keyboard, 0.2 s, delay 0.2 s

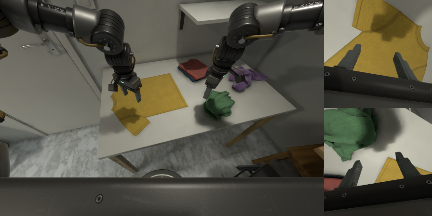R 232 415 396, 0 100 0, -62 0 -78, 75. L -144 422 371, 0 100 0, -85 0 53, 72. Base. Head 0 54. Camera 574, 0 81 58, 100 0 0

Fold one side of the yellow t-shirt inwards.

R> a15 f9 w5 q8 x10 L> f11 s18 e5 x10
